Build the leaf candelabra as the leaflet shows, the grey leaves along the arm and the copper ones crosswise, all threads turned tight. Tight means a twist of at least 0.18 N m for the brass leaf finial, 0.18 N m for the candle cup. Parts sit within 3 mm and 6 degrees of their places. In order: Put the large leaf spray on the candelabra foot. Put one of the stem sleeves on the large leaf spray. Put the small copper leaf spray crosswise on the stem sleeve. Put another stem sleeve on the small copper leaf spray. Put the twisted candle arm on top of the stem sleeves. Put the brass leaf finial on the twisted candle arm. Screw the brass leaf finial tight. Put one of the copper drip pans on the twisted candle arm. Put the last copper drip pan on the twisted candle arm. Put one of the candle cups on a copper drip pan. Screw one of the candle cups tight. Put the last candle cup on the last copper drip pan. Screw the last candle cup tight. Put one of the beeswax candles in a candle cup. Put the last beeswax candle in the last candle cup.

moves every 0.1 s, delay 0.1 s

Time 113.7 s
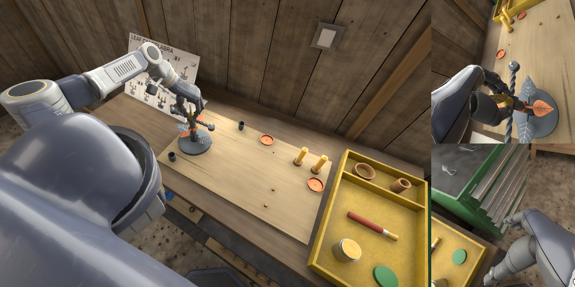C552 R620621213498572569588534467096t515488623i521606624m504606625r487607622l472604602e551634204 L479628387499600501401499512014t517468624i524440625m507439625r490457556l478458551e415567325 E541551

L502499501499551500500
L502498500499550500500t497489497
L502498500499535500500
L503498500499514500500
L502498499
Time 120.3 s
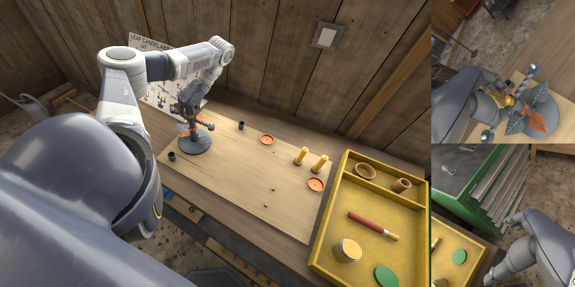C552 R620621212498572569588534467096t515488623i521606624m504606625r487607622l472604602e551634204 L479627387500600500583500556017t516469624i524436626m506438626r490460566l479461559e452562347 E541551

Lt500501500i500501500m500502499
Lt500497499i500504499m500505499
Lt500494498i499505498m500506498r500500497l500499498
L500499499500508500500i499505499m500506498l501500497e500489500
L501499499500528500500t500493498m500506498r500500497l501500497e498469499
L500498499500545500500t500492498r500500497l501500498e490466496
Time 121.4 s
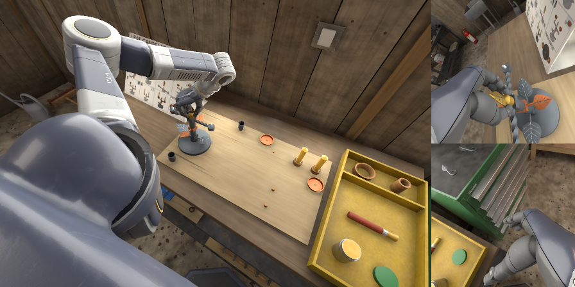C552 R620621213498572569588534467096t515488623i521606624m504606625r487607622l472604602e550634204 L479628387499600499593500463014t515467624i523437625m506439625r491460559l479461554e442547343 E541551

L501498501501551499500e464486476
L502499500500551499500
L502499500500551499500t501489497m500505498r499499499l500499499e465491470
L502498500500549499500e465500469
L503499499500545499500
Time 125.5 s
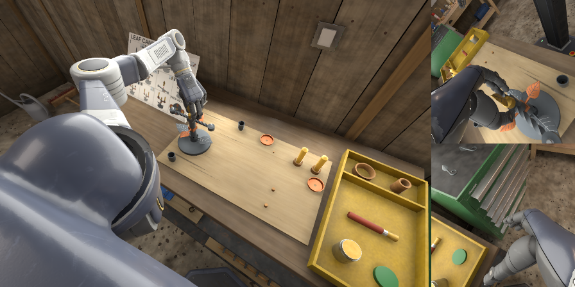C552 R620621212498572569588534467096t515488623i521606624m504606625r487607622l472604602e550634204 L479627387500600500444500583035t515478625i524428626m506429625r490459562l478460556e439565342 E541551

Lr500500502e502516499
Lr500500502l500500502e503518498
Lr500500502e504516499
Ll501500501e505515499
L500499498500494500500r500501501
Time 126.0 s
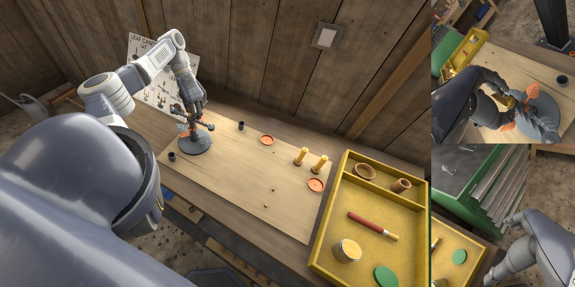C552 R620621212498572569588534467096t515488623i521606624m504606625r487607622l472604602e550634204 L479627387500600500443501583034t515478625i524428626m507429625r490459565l478461559e440574341 E541551

L499499497500486500500
L499499497501472501500r500501501
L499499498501458501500
L499499498500451500500e464522467
L500499499500450499500
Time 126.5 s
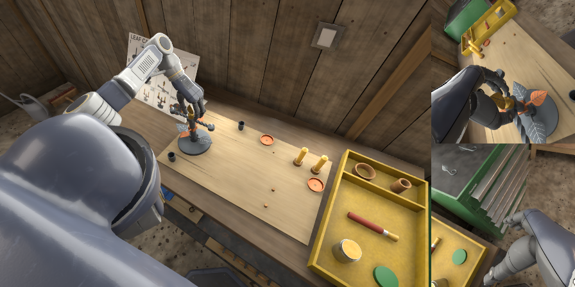C552 R620621212498572569588534467096t515488623i521606624m504606625r487607622l472604602e550634204 L479628386499600500410499544034t515478625i524428626m507429625r490460566l479461559e430582334 E541551

L501499499501450499500
L501499498501449500500e476518462
L500499498500450500500
L500499498500452499500
L501499498500452499500e499522479
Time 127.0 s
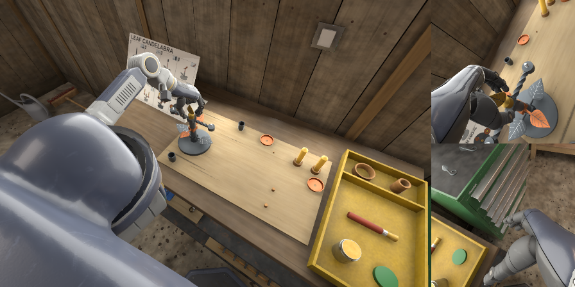C552 R620622213498572569588534467096t515488623i521606624m504606625r487607622l472604602e550634204 L479628387499600499412499452034t515478625i524428626m507429625r490460566l479461559e416593315 E541551

L501499499500452500500e510527487
L501499499500451500500
L501500499500450501500
L500500499500449501500
L500500499500449501500e525506524
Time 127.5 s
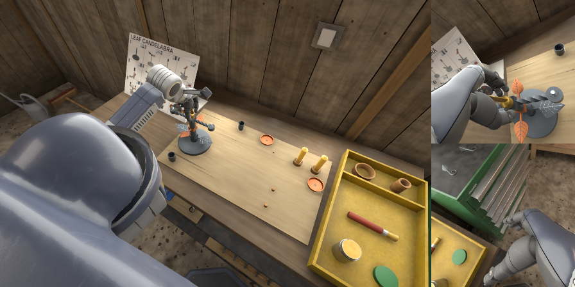C552 R620621213498572569588534467096t515488623i521606624m504606625r487607622l472604602e550634204 L479628387500600500487500401034t515478625i524428626m507429625r490460566l479461559e420603309 E541551

L500500499500449501500e526497532
L499500499500449501500
L499499499499455501500e533496530
L500500498499465501500
L501500498499471501500e509472528
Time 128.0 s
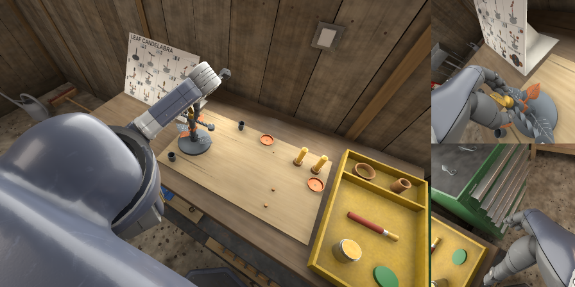C552 R620621213498572569588534467096t515488623i521606624m504606625r487607622l472604602e550634204 L479627387501600501570500428034t515478625i524428626m507429625r490460566l479461559e436604324 E541551

L501501498499471501500e495441537
L498499499499465501500e500426539
L497498498499458500500e514432533
L498498498499454500500i500501500e524446525
L500498499499451500500e528458518
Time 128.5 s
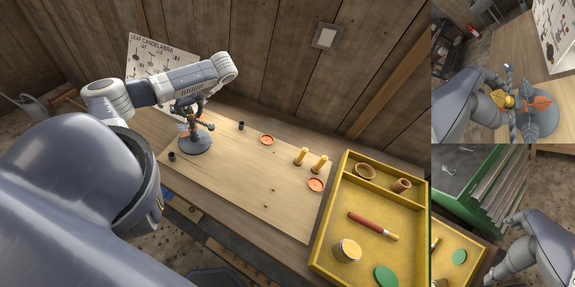C552 R620621212498572569588534467096t515488623i521606624m504606625r487607622l472604602e551634204 L479628386499600500599501488034t515478625i524428626m507429625r490460566l479461559e440577341 E541551

L500498499500449499500e527467513
L500497499500450499500e524475509
L500491499500460500500e518479506
L500482499500474500500e511477502
L500484499500487499500e505481500
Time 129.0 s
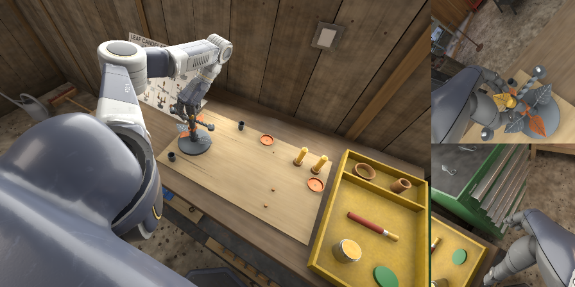C552 R620621212498572569588534467096t515488623i521606624m504606625r487607622l472604602e550634204 L479625386499600500574500567034t515478625i524429626m507429625r490460566l479461559e452559347 E541551

L500493498
L500498498499499500500
hold
hold
Lt500498500i500503500m500501500
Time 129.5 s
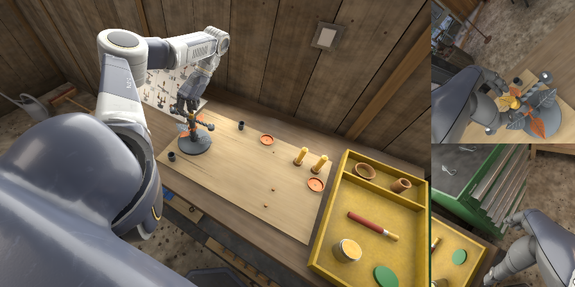C552 R620621212498572569588534467096t515488623i521606624m504606625r487607622l472604602e550634204 L479622386500600499569500573034t515478625i524429626m507429625r490460566l479461559e454554348 E541551

Lt500494500i500506500m500505500
Li500506500
Lt500495500i500506500m500505500
Lt500495500i500506500m500505500
Lt500495500i500506500m500505500
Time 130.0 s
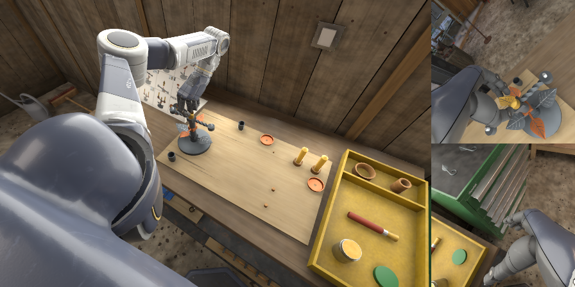C552 R620621212498572569588534467096t515488623i521606624m504606625r487607622l472604602e550634204 L479622386500600499569500572021t515471625i524437626m507435625r490460566l479461559e454554348 E541551

Lt500495500i500506500m500505500
Lt500495500i500507500m500505500
Lt499495500i500507500m500505500
Lt499495500i500506499m500505500
Lt500495500i499502499m500505500
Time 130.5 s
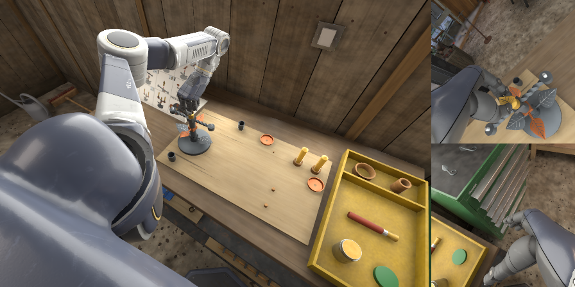C552 R620621212498572569588534467096t515488623i521606624m504606625r487607622l472604602e550634204 L479622386500600499569501572005t515464625i525445627m507443625r490460566l479461559e454554348 E541551

Lt500494500m500505500
Lt500496499i499504499m500501500
Lt502483493i498512496m499506496r500500498l500500499
Lt504471486i496518492m498512492r500500497l500500497
Lt505465481i494521490m498516490
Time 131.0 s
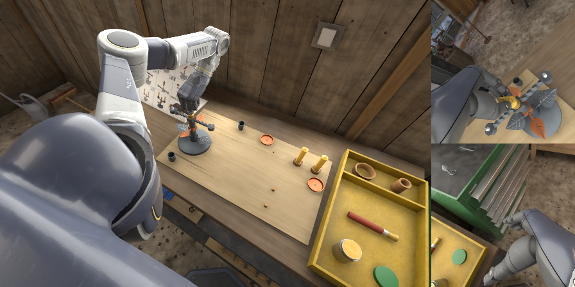C552 R620621212498572569588534467096t515488623i521606624m504606625r487607622l472604602e550634204 L479622386500600499569501572000t515460625i525446626m506447625r490460565l479461559e454554348 E541551

L499499499501501500500r500500497l501500497
L500499500501512500500i492518491r500500497e503487500
L500499500500526500500r500500497l501499498e505473498
L499499499500534500500i494520491m497515492r500500497l500500498
L500499499500537500500e494480495
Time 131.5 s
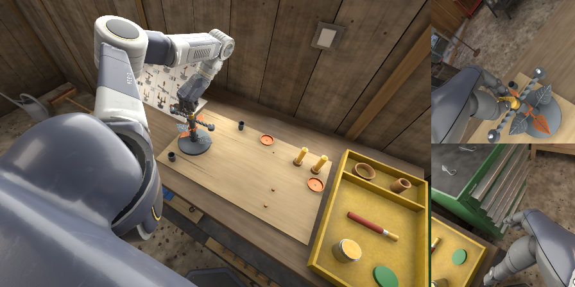C552 R620621212498572569588534467096t515488623i521606624m504606625r487607622l472604602e550634204 L479622386500600500585500552000t515459624i524447626m508447624r491460561l479460555e455549347 E541551

L500499500500537500500r500499497l500500498e488486494
L500499500500537500500e480498494
L501499501500537499500e478502494
L501499501500537499500r499499499l500499499e476502492
L502499500501537499500
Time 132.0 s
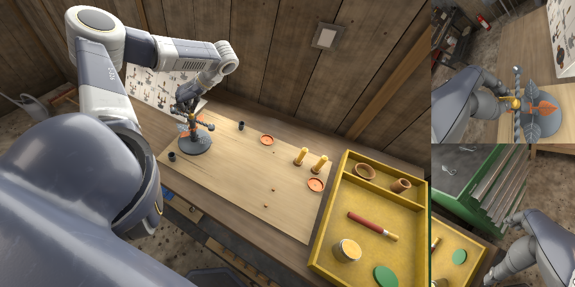C552 R620621213498572569588534467096t515488623i521606624m504606625r487607622l472604602e550634204 L479623386500600499599500484000t515459624i526448626m508447625r491459557l479460552e446544344 E541551

L502499500501537500500e474498488
L502499500500537500500m496515491r500499499l500499499
L503499500500537499500
L503499500500537499500e468503481
L504499499500537499500
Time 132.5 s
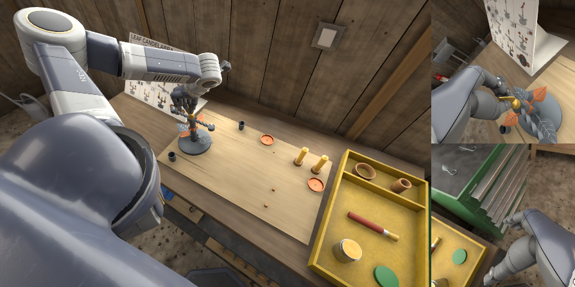C552 R620621213498572569588534467096t515488623i521606624m504606625r487607622l472604602e551634204 L478622386499600499566500424000t515459624i526448626m509447624r490458556l478458551e432542337 E541551

L504499499501537499500
L504499498500538499500e474496476
L504499498500533499500e480495479
L504499498500526499500
L504499497500522499500
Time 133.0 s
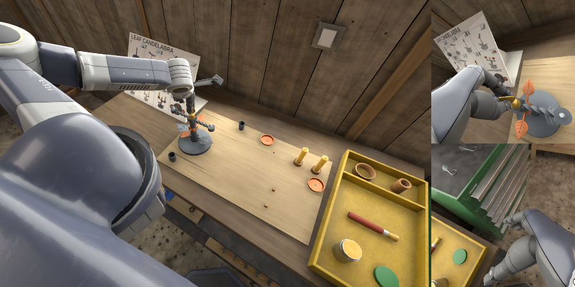C552 R620621213498572569588534467096t515488623i521606624m504606625r487607622l472604602e551634204 L478623387499600500507500400000t515460624i526447626m509447624r490458556l478458551e418542325 E541551

L505499497500521499500t506466481i493520490r500499500
L505499497500522499500e493495490
L504499496500522499500e495494491
L504499496500521499500
L504499496499521499500i495523489m496513493
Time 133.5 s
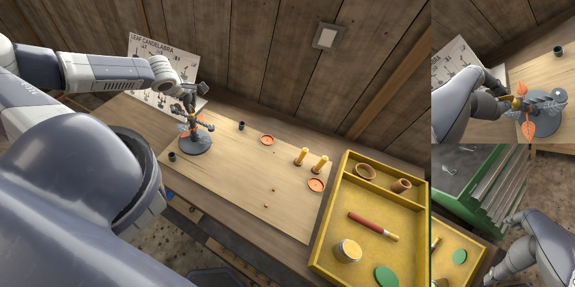C552 R620621212498572569588534467096t515488623i521606624m504606625r487607622l472604602e551634204 L479622387499600500468500405000t516460624i523445627m509448624r490457556l478458551e413540319 E541551

L504499496499521499500
L504499496500521499500
L504499495500522499500
L504499495499522500500
L503499495499522500500t502465481m497510494
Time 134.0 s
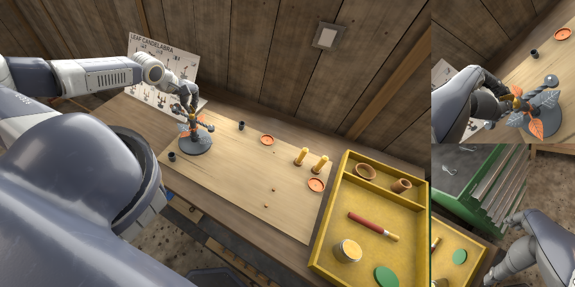C552 R620621212498572569588534467096t515488623i521606624m504606625r487607622l472604602e551634203 L479622387500600501434500425000t519460624i525445627m508450624r490457556l478458551e409546315 E541551

L501499496499521500500e497525500
L501499496499521499500t500465481m497507495e502522505
L501499495499522500500e503519506
L501499495499522500500t498465481m499504498e506518509
L501500495499522500500i493524489m501499501e507517509
